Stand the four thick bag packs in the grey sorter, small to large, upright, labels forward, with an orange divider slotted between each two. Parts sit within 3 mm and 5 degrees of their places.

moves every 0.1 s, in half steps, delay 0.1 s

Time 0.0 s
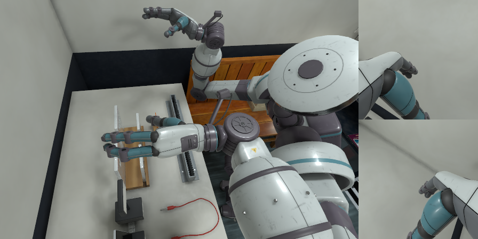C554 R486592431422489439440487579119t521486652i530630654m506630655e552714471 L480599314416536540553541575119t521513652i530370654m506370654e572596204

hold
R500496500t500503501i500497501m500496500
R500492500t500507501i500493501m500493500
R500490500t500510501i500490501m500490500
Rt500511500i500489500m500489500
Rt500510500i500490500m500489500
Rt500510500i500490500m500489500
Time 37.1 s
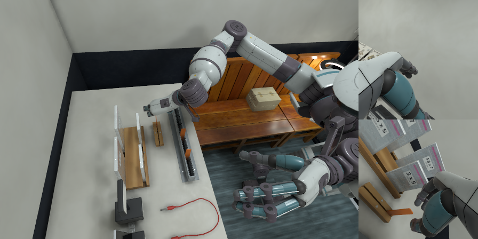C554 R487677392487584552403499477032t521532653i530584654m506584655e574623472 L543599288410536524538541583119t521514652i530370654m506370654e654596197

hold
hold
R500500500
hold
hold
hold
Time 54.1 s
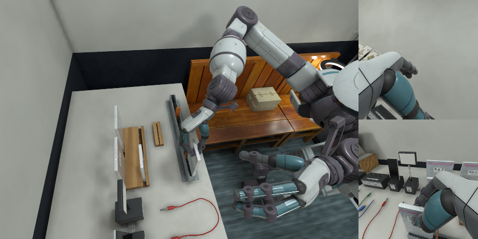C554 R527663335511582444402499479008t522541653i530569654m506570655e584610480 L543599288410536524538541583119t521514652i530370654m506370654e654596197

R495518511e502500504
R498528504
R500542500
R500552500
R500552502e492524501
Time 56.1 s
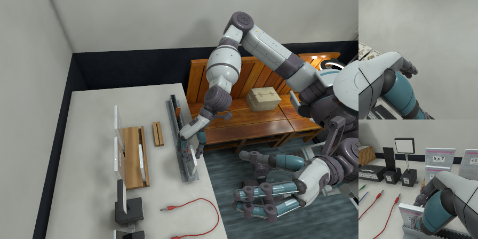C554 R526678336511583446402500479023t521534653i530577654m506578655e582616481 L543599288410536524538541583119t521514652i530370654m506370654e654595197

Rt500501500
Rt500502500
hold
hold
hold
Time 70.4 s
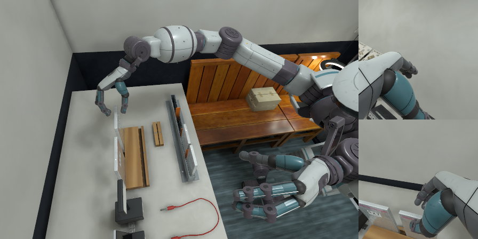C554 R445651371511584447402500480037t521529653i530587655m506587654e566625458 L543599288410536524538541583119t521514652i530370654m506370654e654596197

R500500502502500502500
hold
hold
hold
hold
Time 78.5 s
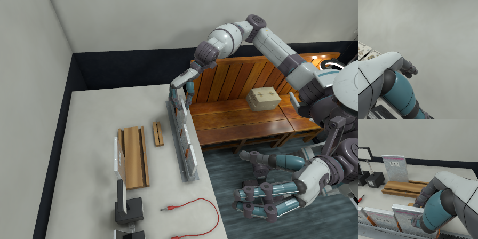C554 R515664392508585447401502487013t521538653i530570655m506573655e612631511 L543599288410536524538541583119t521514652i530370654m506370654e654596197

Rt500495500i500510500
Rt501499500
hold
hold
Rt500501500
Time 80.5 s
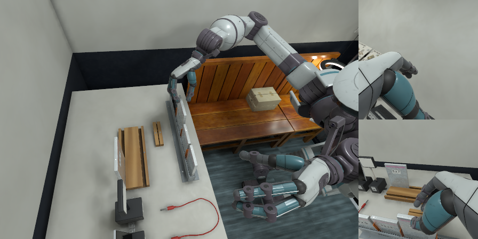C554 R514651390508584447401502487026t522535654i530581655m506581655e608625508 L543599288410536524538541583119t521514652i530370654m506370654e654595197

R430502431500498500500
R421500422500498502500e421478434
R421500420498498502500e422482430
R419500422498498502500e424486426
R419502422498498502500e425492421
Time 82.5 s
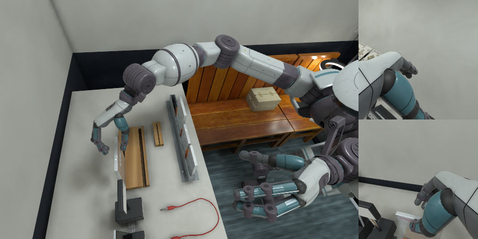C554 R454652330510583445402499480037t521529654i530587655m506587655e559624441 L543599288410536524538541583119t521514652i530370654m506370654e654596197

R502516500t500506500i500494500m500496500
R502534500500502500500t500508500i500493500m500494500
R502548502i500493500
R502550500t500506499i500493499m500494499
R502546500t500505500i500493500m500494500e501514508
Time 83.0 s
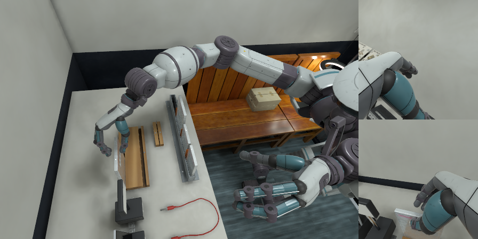C554 R454658330510583445402499481024t522536654i530580655m506581655e559628442 L543599288410536524538541583119t521514652i530370654m506370654e654596197

R500536500t500504500i500493500m500494500
R500518500t500503500i500494500m500495500
Rt500505500i500493500m500494500
Rt500505500i500493500m500494500
Rt499500500i499499499m500495500
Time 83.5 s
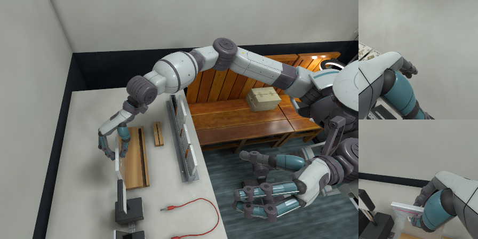C554 R454664330510583445402499481011t522541654i530571656m506573655e559629443 L543599288410536524538541583119t521514652i530370654m506370654e654596197

Rt500505498i499495498m500499499
Rt501512496i499492497m500498498
Rt502518494i500488496m500497497
Rt502519494i500487495m500495497
Rm500495498
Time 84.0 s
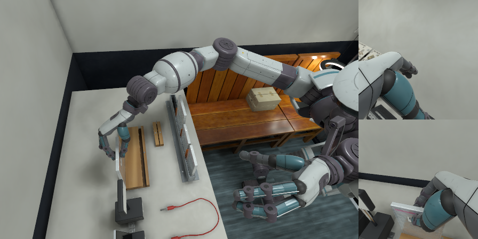C554 R454664330510583445402499481008t522542653i530569655m506571654e559629443 L543599288410536524538541583119t521514652i530370654m506370654e654596197

hold
hold
R500476500
R500450504
R508422517
R516418539e517462530
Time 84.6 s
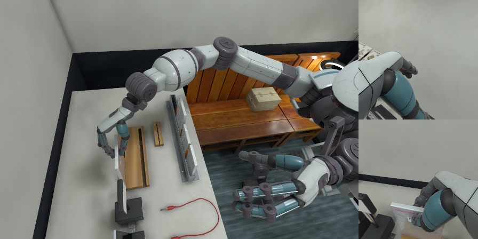C554 R454657331510583445402499481008t521542653i530569655m506571654e560627443 L543599288410536524538541583119t521514652i530370654m506370654e654596197

R528442571e529470563
R537474599e538488591
R542496614e545504604
R545498616e549510603
R544498614e553510597
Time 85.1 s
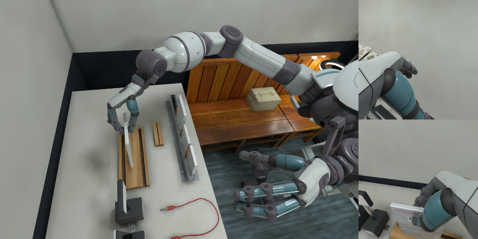C554 R463650354509583445402498481008t521542653i530569655m506571654e569623465 L543599288410536524539541583119t521514652i530370654m506370654e655596197

R544494612e554512591
R544496612e557512586
R544496612e559514582
R544496614e561516578
R544496614e564516574
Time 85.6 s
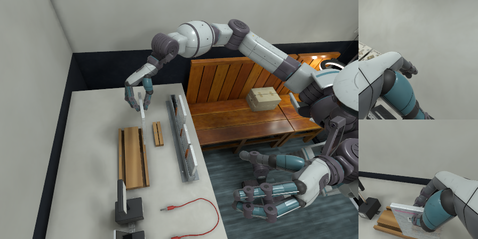C554 R474649381509583445402498481008t521542653i530569655m506571654e584627486 L543599288410536524538541583119t521514652i530370654m506370654e655595197

R544496614e564518570
R546496612e565518565
R546496612e569514561
R548496612e571514559
R558498607e574514556
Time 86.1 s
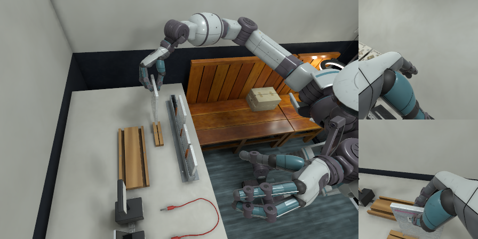C554 R485649409509583445402498481008t521542653i530569655m506571654e601631503 L543599288410536524539541583119t521514652i530370654m506370654e655596197

R570496593
R584500574
R592500553
R580502532
R558502516
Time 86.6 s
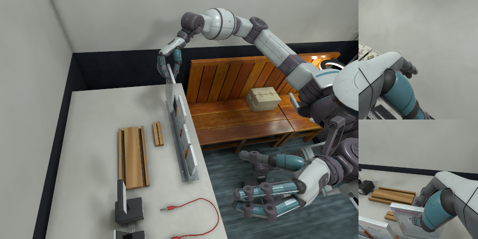C554 R504649427508583445402498482008t521542653i530569655m506571654e622635517 L543599288410536524539541583119t521514652i530370654m506370654e655596197

R531502505
hold
hold
hold
hold
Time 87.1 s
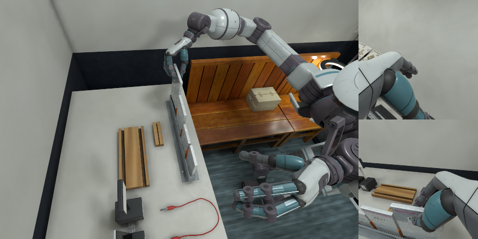C554 R508649427510583445402499481008t521542653i530569655m506571654e624636518 L543599288410536524538541583119t521514652i530370654m506370654e654595197

R500500498500502498500
R497504494502504496500
R497506492502506496500e500492498
R499506492502506498500
R500514496
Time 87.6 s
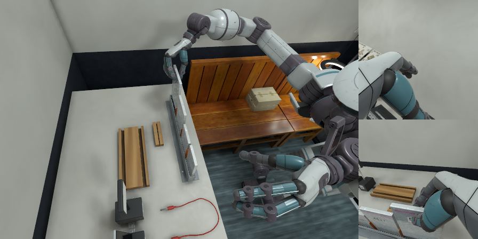C554 R508650426510583445401501484008t521542653i530569655m506571654e624635518 L543599288410536524538541583119t521514652i530370654m506370654e654595197

R502526500
R500542502
R500550500
R500550500
R502544500
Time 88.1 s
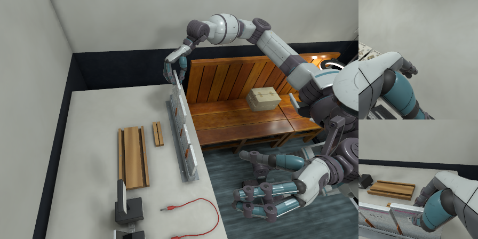C554 R508661426509583446401501485008t521542653i530569655m506571654e625638518 L543599288410536524538541583119t521514652i530370654m506370654e655595197

R502526500
hold
R500498500
hold
hold
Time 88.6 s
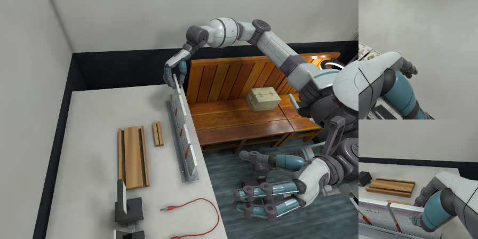C554 R508664426509583445401501485008t521542653i530569655m506571654e626639519 L543599288410536524538541583119t521514652i530370654m506370654e654595197

R500502500502502498500t501509498i499494498m500497499
R500506500t500501500i500499500m500499500
R502504500t500499500i500501500m500501500
R504498500
Rt500500499i500501500m500502500
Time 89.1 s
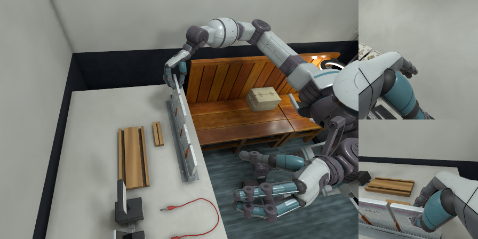C554 R508665426510584446401502486011t521540654i530571655m506572655e625639519 L543599288410536524538541583119t521514652i530370654m506370654e654595197

Rt500499500i500501500
Rt500496500i500505500m500505500
Rt501492500i500512499m500508500
Rt501494500i500509500
Rt500498500m500504500
Rt500502500
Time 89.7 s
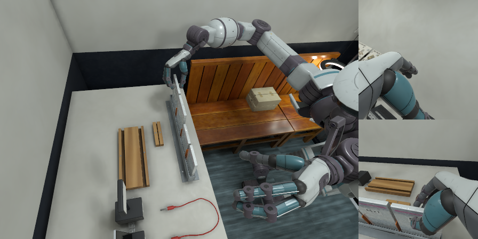C554 R508664426510584446401502486027t522533653i530581655m506581655e625639519 L543599288410536524538541583119t521514652i530370654m506370654e654595197

hold
hold
hold
hold
R500498500
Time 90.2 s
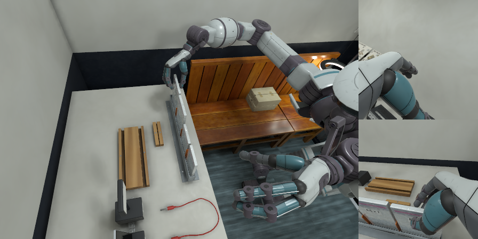C554 R508664426510584446401502486025t522535653i530581655m505581655e625639519 L543599288410536524538541583119t521514652i530370654m506370654e654595197

R500482500e498488500
R500464500
R500450500
R500448500
R500454500
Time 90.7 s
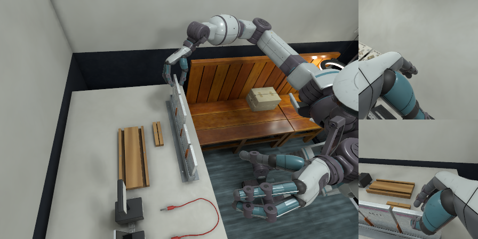C554 R508657426510584446401502486025t522535653i530581655m505581655e625636518 L543599288410536524538541583119t521514652i530370654m506370654e654595197

R500462500
R500480500
hold
hold
hold
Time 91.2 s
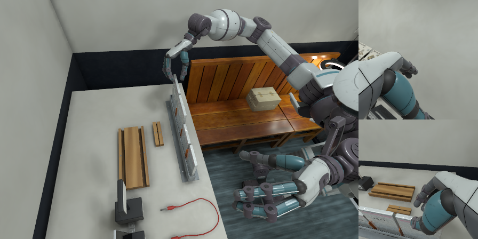C554 R508651426510584446401502486025t522535653i530581655m505581655e624635518 L543599288410536524538541583119t521514652i530370654m506370654e654595197

R505482510t500497500i499502500m500503500
R514462523t500494500i499506500m500506500
R534446539t500490500i500509500m500509500
R555448548t500489500i500511500m500510500e554494520
R576458554t500488500i500511500m500511500
R587470557t500489500i500511500m500511500
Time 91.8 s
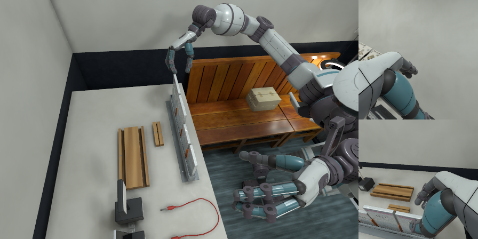C554 R516641434509584446401502486046t521525653i530591655m505591655e634635521 L543599288410536524538541583119t521514652i530370654m506370654e655595197

R588480555502500498500t500488500i500511500m500512500
R582482552t500488500i500511500m500511500
R565486539t500488500i500511500m500511500
R545490527t500488500i500511500m500511500
R521494512t500489500i500511500m500512500
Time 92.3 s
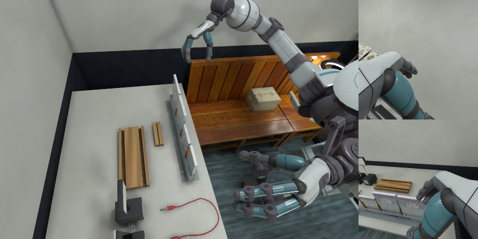C554 R535636446509584447401502487081t521507654i530609655m505609655e650639526 L543599288410536524538541583119t521514652i530370654m506370654e655595197

Rt500489499i500511499m500512499
Rt500489499i500511499m500511499
R500502500t500489499m500511500
Rt500491499i500506500m501509500
Ri500505499
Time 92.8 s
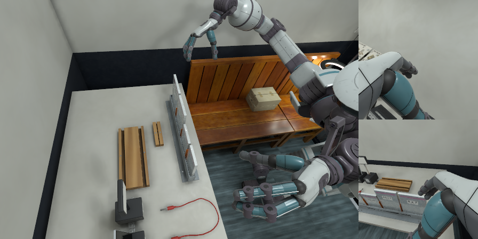C554 R537636447510584447401503486116t521489653i530625654m505627655e651639526 L543599288410536524538541583119t521514652i530370654m506370654e654595197

Ri500504499
hold
hold
hold
hold
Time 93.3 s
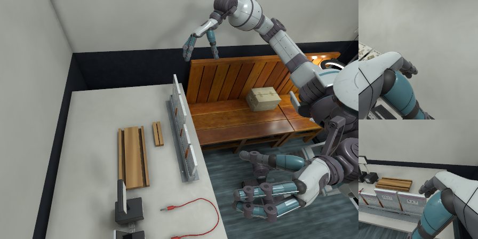C554 R537636447510584447401503486119t521486652i530629653m506630654e651639526 L543599288410536524538541583119t521514652i530370654m506370654e654595197

hold
hold
hold
hold
hold
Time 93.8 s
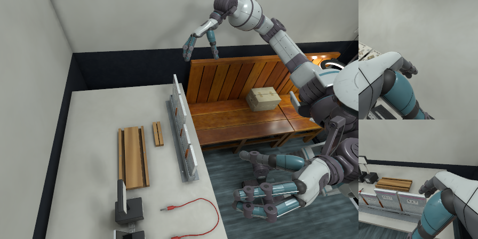C554 R537636447510584447401503486119t521486652i530629653m506630654e651639526 L543599288410536524538541583119t521514652i530370654m506370654e654595197

done
